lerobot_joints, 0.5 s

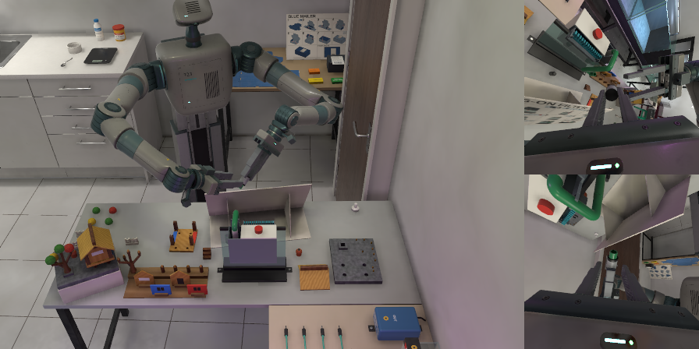R joints 103 28 -121 67 -5 69 82, 675 -48 391, -29 82 -50, -95 -32 2, 48. L joints 67 34 -56 107 -99 64 84, 654 9 377, 26 -72 -64, 23 -60 77, 28. Torso joints 809. Base. Camera 1949 -422 1491, -72 27 -63, 37 93 -2
{"right_j1.pos": 102.7, "right_j2.pos": 27.6, "right_j3.pos": -120.8, "right_j4.pos": 67.3, "right_j5.pos": -5.3, "right_j6.pos": 69.5, "right_j7.pos": 82.1, "right_grip.pos": 37, "left_j1.pos": 66.8, "left_j2.pos": 34.3, "left_j3.pos": -56.2, "left_j4.pos": 107.0, "left_j5.pos": -98.8, "left_j6.pos": 64.3, "left_j7.pos": 84.3, "left_grip.pos": 22, "t1.pos": 809.4, "forward.pos": 0.0, "left.pos": 0.0, "turn_left.pos": 0.0}

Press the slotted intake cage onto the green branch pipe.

{"right_j1.pos": 103.5, "right_j2.pos": 28.0, "right_j3.pos": -120.9, "right_j4.pos": 69.2, "right_j5.pos": -5.4, "right_j6.pos": 68.2, "right_j7.pos": 82.5, "right_grip.pos": 37, "left_j1.pos": 66.5, "left_j2.pos": 35.1, "left_j3.pos": -55.8, "left_j4.pos": 108.3, "left_j5.pos": -98.7, "left_j6.pos": 64.0, "left_j7.pos": 84.7, "left_grip.pos": 0, "t1.pos": 809.4, "forward.pos": 33.5, "left.pos": -18.5, "turn_left.pos": -6.5}
